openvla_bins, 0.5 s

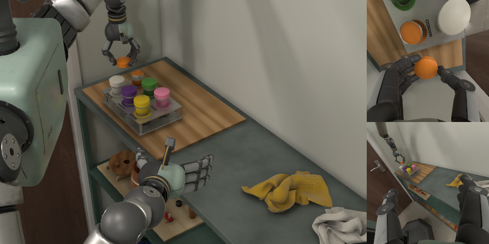R -21 82 1274, 21 -30 93, 96 23 -14, 126, tips 0 -75 145, 23 74 147, 0 74 147, -23 74 147. L -205 -209 2020, 4 81 58, -97 18 -18, 43, tips 0 27 144, 23 -23 146, 0 -33 147, -23 -24 145. Base. Camera 1122, -2 -81 -58

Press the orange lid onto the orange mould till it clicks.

128 128 128 128 128 128 255 128 128 128 128 128 128 128 128 128 128 128 128 163 133 83 130 150 138 56 128 128 128 128 128 128 128 128 128 128 128 128 128 128 128
